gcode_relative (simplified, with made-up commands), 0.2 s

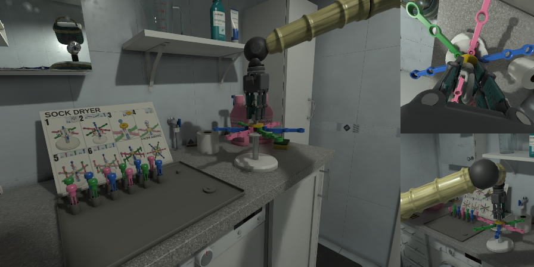R 726 -445 205, 1 -1 -100, 100 -6 1, 27. Base. Camera 326 224 307, 71 -67 -22, -69 -72 -5

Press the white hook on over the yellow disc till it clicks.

G91 G1 X-0.2 Y-0.2 Z-7.4 A0.0 B0.0 C0.0 S0.0
